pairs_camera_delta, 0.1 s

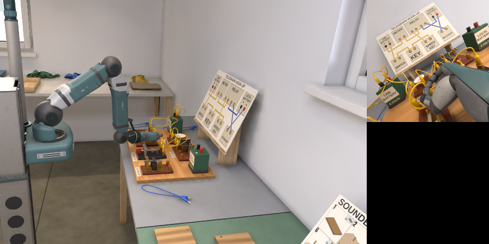R -148 70 1809, 27 -2 96, 95 15 -26, 0, tips 19 38 105, 20 52 108, 7 45 63. Base. Camera 755, 7 -94 -33

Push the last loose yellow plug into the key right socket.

position x=-2 y=+10 z=+3 rotation rx=-0.5 ry=-0.3 rz=+0.8 thumb thumb_x=+3 thumb_y=+24 thumb_z=-16 index index_x=+5 index_y=-22 index_z=-19 middle middle_x=+0 middle_y=+0 middle_z=+0 | base forward=+0 left=+0 turn_left=+0.0
